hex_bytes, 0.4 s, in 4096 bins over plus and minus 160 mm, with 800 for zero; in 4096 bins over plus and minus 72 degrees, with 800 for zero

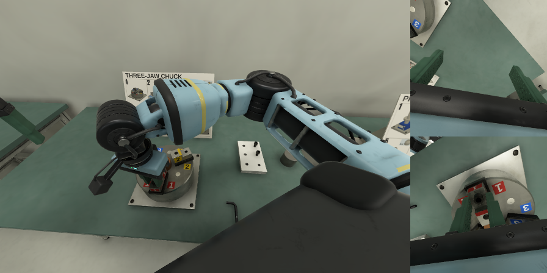R -147 367 181, 0 100 0, -97 0 26, 25. L -401 203 168, 0 100 -1, -90 0 -44, 110. Base. Head -26 46. Camera 507, 0 72 70, 100 0 0

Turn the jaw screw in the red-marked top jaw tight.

7FF8068418028046F6FFF800800800800800800000800800800800800
